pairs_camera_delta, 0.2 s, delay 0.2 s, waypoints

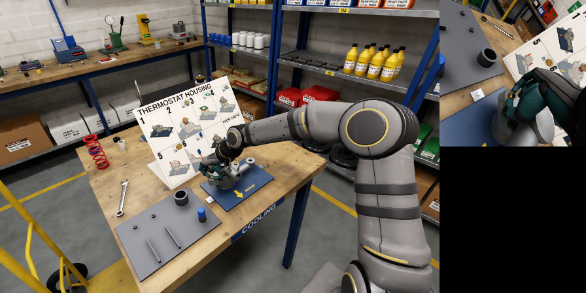R -25 106 754, 8 80 59, -87 -24 44, 7, tips 14 25 90, 15 53 91, 6 37 60. Base. Camera 583, -6 -80 -59

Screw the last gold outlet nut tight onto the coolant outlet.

position x=+0 y=-2 z=+0 rotation rx=-1.2 ry=-15.5 rz=-10.0 grip=-1 thumb thumb_x=+0 thumb_y=+0 thumb_z=+0 index index_x=-1 index_y=+2 index_z=+1 middle middle_x=+0 middle_y=+0 middle_z=+0 | base forward=+0 left=+0 turn_left=+0.0
